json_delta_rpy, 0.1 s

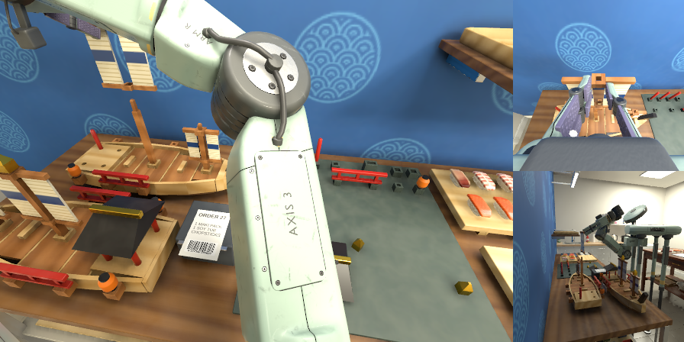R 545 542 415, 81 28 -52, 33 -95 0, 23. Base. Head 29 40. Camera 230 41 497, 67 37 -65, 48 -88 0

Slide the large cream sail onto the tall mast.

{"arm": {"position": {"x": -0.9, "y": 1.4, "z": -6.2}, "grip": 0.10}}
